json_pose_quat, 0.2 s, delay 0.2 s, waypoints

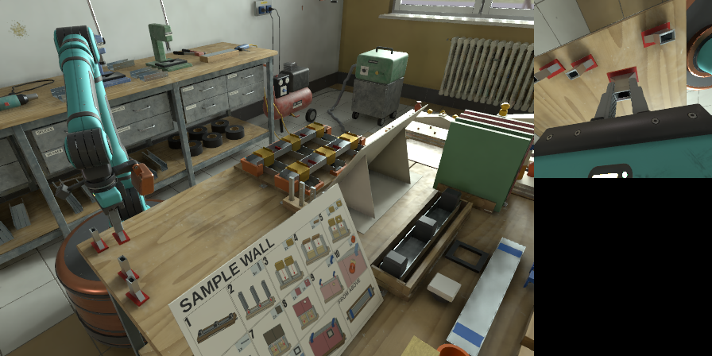R 398 -301 107, 0 -1 -100, -90 44 -1, 22. Base. Camera 1058 -745 664, -36 76 -53, 91 41 -4
{"arm": {"position": [0.398, -0.301, 0.107], "rotation": [0.001, 0.530, -0.848, 0.003], "gripper": 0.022}, "base": [0.000, 0.000, 0.000]}

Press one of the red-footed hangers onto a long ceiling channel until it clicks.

{"arm": {"position": [0.429, -0.200, 0.152], "rotation": [-0.002, 0.530, -0.848, 0.003], "gripper": 0.000}}
